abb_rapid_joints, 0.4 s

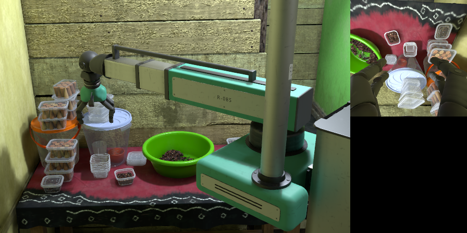R joints -7 100 126 -11 -80 -41, 800 40 293, 20 -17 -97, 66 75 1, 94, tips 18 -55 146, 18 55 147, -18 55 147, -18 -55 147. Torso joints 850. Camera -515 960 959, 64 -66 -39, -72 -69 -2
MoveAbsJ [-6.6,100.1,126.4,-11.1,-79.9,-40.7], vmax, fine, tool0;
g_MoveTo 94.0;
Set_thumb [18.4,-55.0,146.3];
Set_index [18.4,55.0,146.7];
Set_middle [-18.4,55.0,146.7];
Set_ring [-18.4,-55.0,146.7];
Set_torso [850.3];

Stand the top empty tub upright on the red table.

MoveAbsJ [-6.6,100.1,126.4,-11.1,-79.9,-40.8], vmax, fine, tool0;
g_MoveTo 94.4;
Set_thumb [18.4,-55.2,146.2];
Set_index [18.4,55.4,146.6];
Set_middle [-18.4,55.4,146.6];
Set_ring [-18.4,-55.3,146.7];
Set_torso [821.7];
